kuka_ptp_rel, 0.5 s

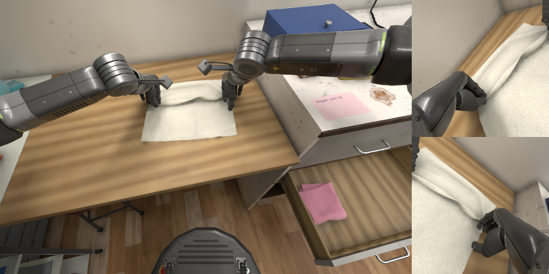R joints 110 27 -110 93 -106 61 -115, 566 -75 829, -17 -3 -98, 97 14 -17, 34, tips 15 22 124, 21 72 126, 4 71 126, -13 72 122, -28 74 109. L joints 84 45 -79 105 47 -70 58, 577 169 818, 3 0 -100, -99 10 -3, 0, tips 15 -39 125, 22 -51 126, 4 -46 125, -13 -47 122, -28 -49 110. Torso joints 191. Base. Head 0 48. Camera 146 0 1260, 55 0 -84, 0 -100 0

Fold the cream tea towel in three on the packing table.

R: PTP_REL {A1 0.92, A2 0.26, A3 0.99, A4 -0.68, A5 1.81, A6 0.63, A7 -1.64}
R: GRIP(34.2)
L: PTP_REL {A1 2.94, A2 -1.75, A3 1.15, A4 -4.62, A5 8.65, A6 -3.38, A7 -5.75}
